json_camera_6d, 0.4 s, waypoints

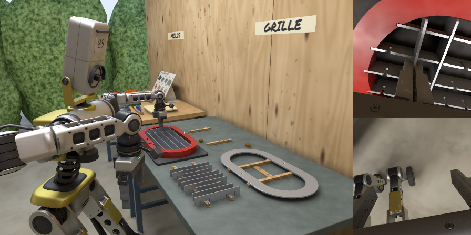R -123 214 789, 4 96 27, -18 27 -95, 110. L -95 70 1700, 4 96 27, 38 24 -90, 2. Base. Camera 569, -4 -96 -27
{"right": {"position": [-0.123, 0.214, 0.789], "rotation": [0.984, 0.012, -0.179, -0.176, 0.270, -0.947], "gripper": 0.110}, "left": {"position": [-0.095, 0.070, 1.700], "rotation": [0.925, -0.135, 0.354, 0.377, 0.235, -0.896], "gripper": 0.002}, "base": [0.000, 0.000, 0.000]}

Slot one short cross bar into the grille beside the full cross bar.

{"right": {"position": [-0.123, 0.214, 0.789], "rotation": [0.984, 0.012, -0.179, -0.176, 0.270, -0.947], "gripper": 0.110}, "left": {"position": [-0.095, 0.081, 1.703], "rotation": [0.925, -0.135, 0.354, 0.378, 0.235, -0.896], "gripper": 0.000}, "base": [0.000, 0.000, 0.000]}
